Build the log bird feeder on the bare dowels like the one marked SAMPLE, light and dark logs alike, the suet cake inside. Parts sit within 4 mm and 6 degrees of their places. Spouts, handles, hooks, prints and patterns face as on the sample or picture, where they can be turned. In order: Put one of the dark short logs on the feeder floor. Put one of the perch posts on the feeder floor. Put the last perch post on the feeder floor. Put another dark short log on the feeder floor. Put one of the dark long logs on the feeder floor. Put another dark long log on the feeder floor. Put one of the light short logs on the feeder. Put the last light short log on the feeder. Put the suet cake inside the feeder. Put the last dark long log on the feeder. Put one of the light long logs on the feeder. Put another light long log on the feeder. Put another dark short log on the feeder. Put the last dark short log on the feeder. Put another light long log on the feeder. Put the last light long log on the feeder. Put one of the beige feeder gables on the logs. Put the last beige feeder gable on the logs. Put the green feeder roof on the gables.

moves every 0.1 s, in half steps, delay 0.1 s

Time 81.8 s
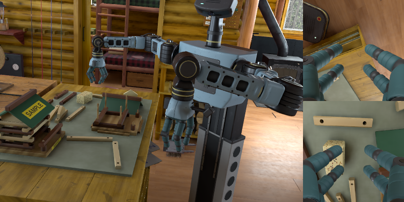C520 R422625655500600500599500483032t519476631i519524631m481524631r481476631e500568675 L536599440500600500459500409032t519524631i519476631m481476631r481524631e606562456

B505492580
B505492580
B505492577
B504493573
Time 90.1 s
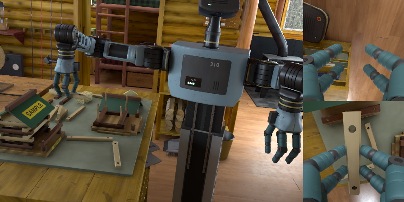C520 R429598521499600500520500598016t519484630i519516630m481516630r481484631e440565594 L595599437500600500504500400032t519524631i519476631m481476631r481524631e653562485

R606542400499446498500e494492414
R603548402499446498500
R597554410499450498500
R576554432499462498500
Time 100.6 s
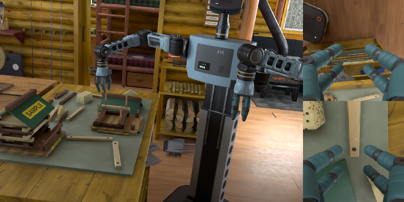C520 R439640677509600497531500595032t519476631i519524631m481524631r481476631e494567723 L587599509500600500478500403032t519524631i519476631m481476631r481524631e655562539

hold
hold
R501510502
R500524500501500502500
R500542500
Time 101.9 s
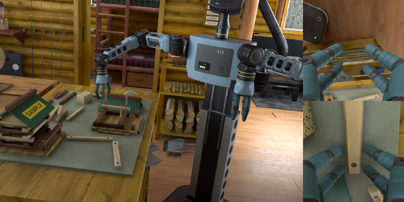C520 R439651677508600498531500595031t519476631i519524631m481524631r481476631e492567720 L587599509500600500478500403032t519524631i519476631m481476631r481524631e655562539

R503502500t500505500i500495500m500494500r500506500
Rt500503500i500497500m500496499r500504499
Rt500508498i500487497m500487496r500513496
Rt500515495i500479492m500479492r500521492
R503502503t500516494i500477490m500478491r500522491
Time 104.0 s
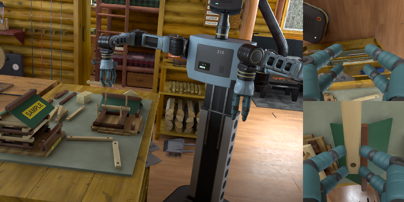C520 R453617632508600499522499598016t519483629i519515629m481515629r481485629e479567703 L587599508500600500478500403032t519524631i519476631m481476631r481524631e655562539

R549466361499490498500e457490385 Le497502500
R549470361499492498500
R551472360497492500500
R551476360498492501500
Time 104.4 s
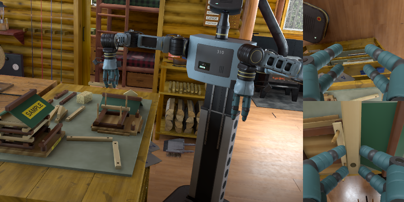C520 R459613613509600499518499598016t519483629i519515629m481515629r481485629e473566685 L587599508500600500478500403032t519524631i519476631m481476631r481524631e655562539

R551482360498492501500
R549488358498492501500
R548494360498492501500
R547506365498492501500
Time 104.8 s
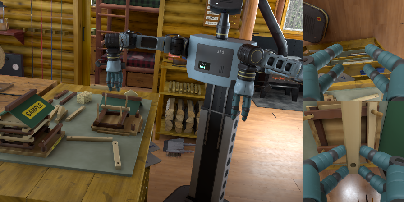C520 R466610590509600500513499599016t519483629i519515629m481515629r481485629e472564663 L587599508500600500478500403032t519524631i519476631m481476631r481524631e655562539

R543518379498492501500
R533530414
R519536448497496500500
R509528477
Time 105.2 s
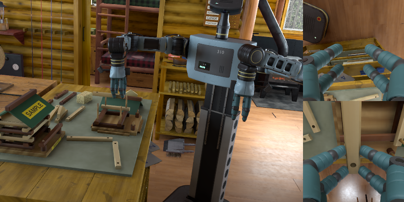C520 R472613572509600500509499600016t519483629i519515629m481515629r481485629e476565647 L587599508500600500478500403032t519524631i519476631m481476631r481524631e655562539

hold
hold
hold
hold
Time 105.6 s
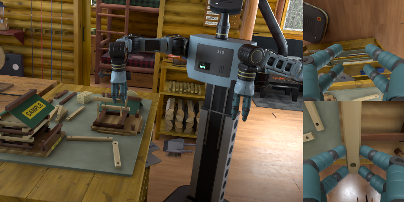C520 R473616570509600499509500600016t519483629i519515629m481515629r481485629e476566646 L587599508500600500478500403032t519524631i519476631m481476631r481524631e655562539

hold
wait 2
R499500506
hold
hold
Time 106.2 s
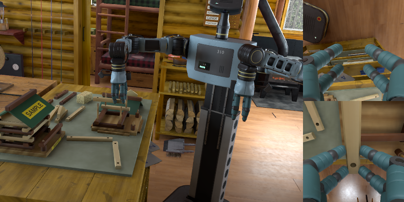C520 R473616570509600499509500600016t519483629i519515629m481515629r481485629e476566647 L587599508500600500478500403032t519524631i519476631m481476631r481524631e655562539

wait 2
R501502502
R503508500500502500500
R503512500
R503514500
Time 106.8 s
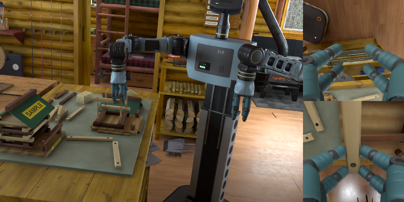C520 R473617570509600499509500600016t519483629i519515629m481515629r481485629e476567647 L587599508500600500478500403032t519524631i519476631m481476631r481524631e655562539

R504514502
R503514503
R503514503
R501514502
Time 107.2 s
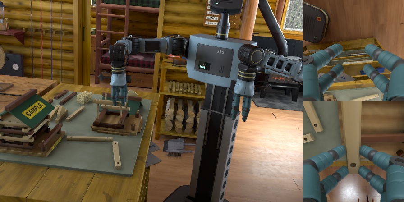C520 R473619570509600499510500600016t519483629i519515629m481515629r481485629e476568647 L587599508500600500478500403032t519524631i519476631m481476631r481524631e655562539

R501510502
hold
hold
hold
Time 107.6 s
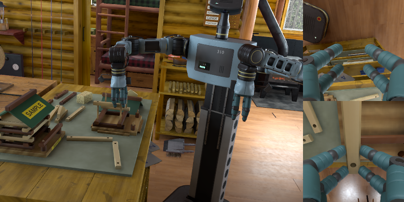C520 R473621570509600499510500600016t519483629i519515629m481515629r481485629e476568647 L587599508500600500478500403032t519524631i519476631m481476631r481524631e655562539

hold
R500514503
R500532503e502506499
R501558502
R501574502
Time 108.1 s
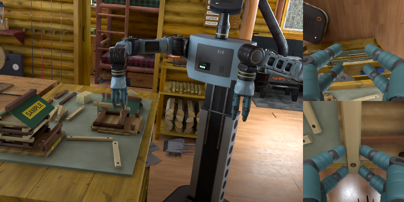C520 R473624570509600499510500600016t519483629i519515629m481515629r481485629e476569647 L587599508500600500478500403032t519524631i519476631m481476631r481524631e655562539

R503580503
R501576504
R500558503
R501540502498500501500
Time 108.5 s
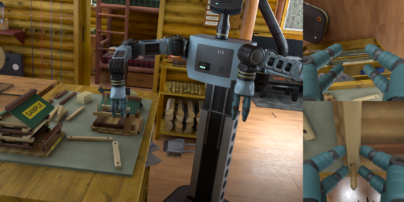C520 R473636570509600499510500600016t519483629i519515629m481515629r481485629e477574646 L587599508500600500478500403032t519524631i519476631m481476631r481524631e655562539

hold
hold
hold
R501502504t500511496i500483493r500519491
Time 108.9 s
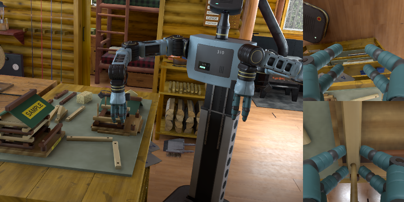C520 R473639569509600499510500600016t519483629i519515629m481515629r481485629e477575646 L587599508500600500478500403032t519524631i519476631m481476631r481524631e655562539

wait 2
R500500503t500508497i500487495m500486494r500515493
R500496503t500503499i500496498m500495498r500505498
R500484503t500499500i500501500m500501500r500499500
R500464503t500497500i500503500m500503500r500497500
R499430506t500495500i500504500m500505500r500495500
R496400511500498500500t500483501i500518501m500518501r500482501
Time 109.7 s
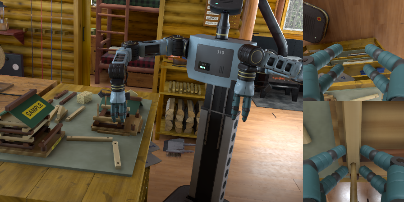C520 R473636570509600499510500600021t519481629i519518629m481517629r481483629e477573647 L587599508500600500478500403032t519524631i519476631m481476631r481524631e655562539

R484382528501490502500t500484502i500518502m500518502r500482502
R471382550501480502500t500488501m500515501r500485501
R454398576501468502500i500508501m500508501
R439418596501460502500t500498500i500504500r500496500
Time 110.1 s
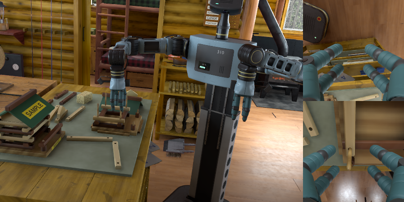C520 R470619574508600499504500600054t519464631i519534631m481534631r481466631e474566652 L587599508500600500478500403032t519524631i519476631m481476631r481524631e655562539

R429444612501454502500
R424462619500450503500m500501500
R423480623500448503500m500501500
R423492623501448504500
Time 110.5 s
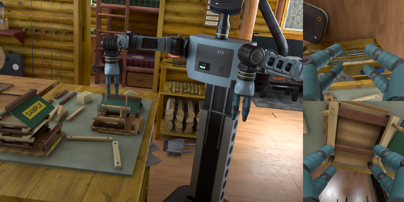C520 R458610593506600501476501597058t519463631i519537631m481537631r481463631e472564667 L587599508500600500478500403032t519524631i519476631m481476631r481524631e655562539

R423504623501448504500
R424510622500448503500
R424518622500448503500
R424522622500448503500
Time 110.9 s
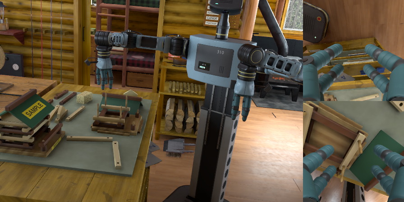C520 R447611610504600501453501588058t519463631i519537631m481537631r481463631e472566682 L587599508500600500478500403032t519524631i519476631m481476631r481524631e655562539

R423528623500448503500
R424530622500448503500
R424536622498450504500
R426540621498450504500
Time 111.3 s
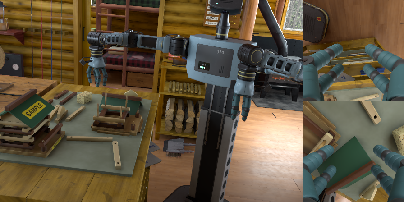C520 R433616631503600502428501569058t519463631i519537631m481537631r481463631e475567693 L587599508500600500478500403032t519524631i519476631m481476631r481524631e655562539

R426544621498450504500
R426548618498450504500
R429554612498452504500
R436558602497456503500
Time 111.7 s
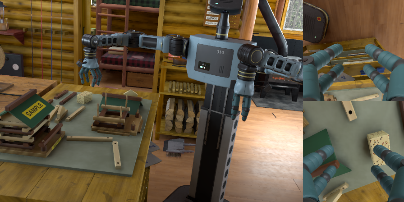C520 R421624649501600500412501548058t519463631i519537631m481537631r481463631e478568701 L587599509500600500478500403032t519524631i519476631m481476631r481524631e655563539

R453556578498466501500
R471548550500478503500
R488530526
hold
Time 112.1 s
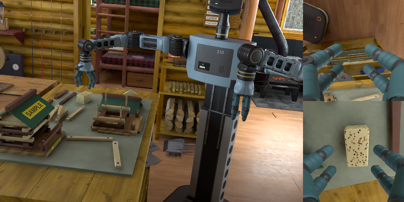C520 R415632659500600500406500534058t519463631i519537631m481537631r481463631e478569702 L586599509500600500478500403032t519524631i519476631m481476631r481524631e655563539

R501504504
hold
R503498500500500500500
R503498500
R503500500
R503512500
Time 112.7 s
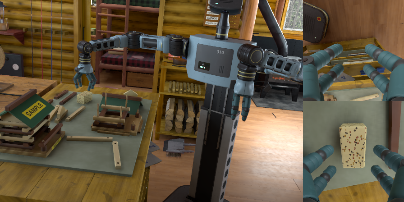C520 R415633660500600500406500533058t519463631i519537631m481537631r481463631e479569702 L587599509500600500478500403032t519524631i519476631m481476631r481524631e655562539

R504526499502498499500
R504546499
R503560497
R502558499
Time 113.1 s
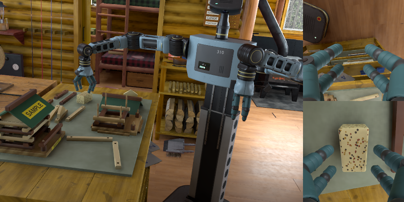C520 R415639659501600501405500533058t519463631i519537631m481537631r481463631e478570700 L587599509500600500478500403032t519524631i519476631m481476631r481524631e655562539

R503544500
R504526502
hold
hold
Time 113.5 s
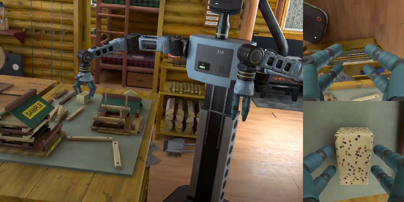C520 R415645659501600501405500533058t519463631i519537631m481537631r481463631e477571699 L587599509500600500478500403032t519524631i519476631m481476631r481524631e655562539

hold
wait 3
R503496497
hold
hold
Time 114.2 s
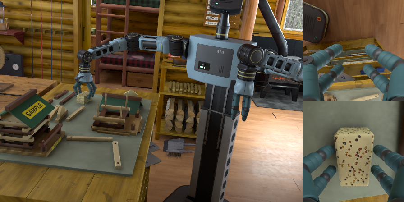C520 R415645659501600501405500533058t519463631i519537631m481537631r481463631e477571699 L587599509500600500478500403032t519524631i519476631m481476631r481524631e655562539

hold
hold
Rt500506500i500494500m500494500r500506500
Rt500512500i500488500m500488500r500512500
Rt500512500i500488500m500488500r500512500
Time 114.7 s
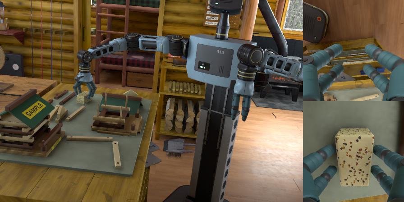C520 R415645659501600501405500533048t519469631i519533631m481533631r481468631e477571699 L587599509500600500478500403032t519524631i519476631m481476631r481524631e655562539

Rt500509500i500500499m500501500r500512500
Rt500503499i500495499m500495499r500503499
Rt500504498i500489497m500489497r500506498
hold
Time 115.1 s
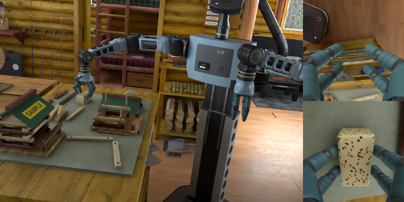C520 R415645659501600501405500533044t519472631i519532631m481532631r481471631e477571699 L587599508500600500478500403032t519524631i519476631m481476631r481524631e655563539

R503486500i500490498m500490498
R506470501i500492499m500493499r500506499
R519442495i500494499
R535418486
